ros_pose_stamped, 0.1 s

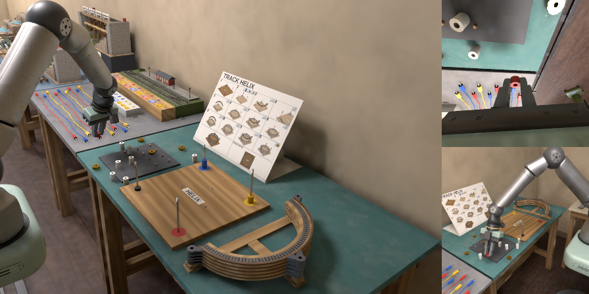R 448 424 89, -7 41 -91, -98 -18 0, 17. Base. Camera 37 -887 691, 53 72 -45, 81 -59 3
pose: {position: {x: 0.4478, y: 0.4243, z: 0.0895}, orientation: {x: -0.751, y: 0.624, z: 0.164, w: 0.139}}
gripper: {position: 0.0166}
base: {forward: 0.0000, left: 0.0000, turn_left: 0.000}

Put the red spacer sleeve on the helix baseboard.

pose: {position: {x: 0.4480, y: 0.3932, z: 0.1155}, orientation: {x: -0.770, y: 0.601, z: 0.168, w: 0.134}}
gripper: {position: 0.0000}
base: {forward: 0.0000, left: -0.0001, turn_left: 0.000}
